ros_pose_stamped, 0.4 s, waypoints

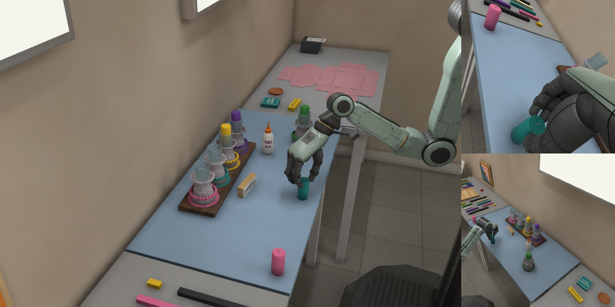R 447 216 894, 0 0 -100, 62 78 0, 30, tips 19 30 149, 31 79 150, 8 79 150, -13 48 80. Base. Camera 151 1353 1699, 38 -77 -52, -90 -44 -1
pose: {position: {x: 0.4469, y: 0.2160, z: 0.8941}, orientation: {x: -0.330, y: -0.944, z: 0.001, w: 0.000}}
gripper: {position: 0.0299}
thumb: {thumb_x: 0.0190, thumb_y: 0.0301, thumb_z: 0.1487}
index: {index_x: 0.0311, index_y: 0.0789, index_z: 0.1497}
middle: {middle_x: 0.0084, middle_y: 0.0794, middle_z: 0.1500}
ring: {ring_x: -0.0133, ring_y: 0.0482, ring_z: 0.0797}
base: {forward: 0.0000, left: 0.0000, turn_left: 0.000}

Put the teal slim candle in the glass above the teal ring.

pose: {position: {x: 0.4474, y: 0.2163, z: 0.9106}, orientation: {x: -0.330, y: -0.944, z: 0.001, w: 0.000}}
gripper: {position: 0.0135}
thumb: {thumb_x: 0.0203, thumb_y: 0.0408, thumb_z: 0.1465}
index: {index_x: 0.0296, index_y: 0.0741, index_z: 0.1487}
middle: {middle_x: 0.0084, middle_y: 0.0749, middle_z: 0.1480}
ring: {ring_x: -0.0133, ring_y: 0.0482, ring_z: 0.0737}
base: {forward: 0.0001, left: 0.0000, turn_left: 0.000}
